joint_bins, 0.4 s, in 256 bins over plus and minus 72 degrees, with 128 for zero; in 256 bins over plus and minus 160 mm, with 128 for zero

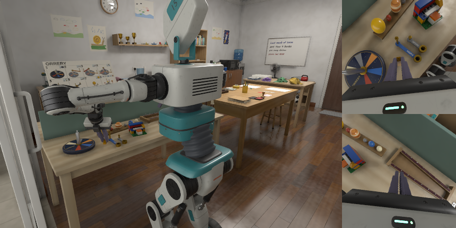R joints 91 56 -95 112 -104 61 29, 529 -193 130, 40 23 -88, 50 -86 0, 6. L joints 97 88 -120 127 -106 42 2, 400 300 43, 37 -31 -88, -64 -77 0, 14. Torso joints 314. Base. Camera -613 667 517, 73 -62 -30, -65 -76 0

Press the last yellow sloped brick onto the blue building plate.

128 128 128 128 128 128 128 15 136 118 142 137 129 147 158 0 128 128 128 128
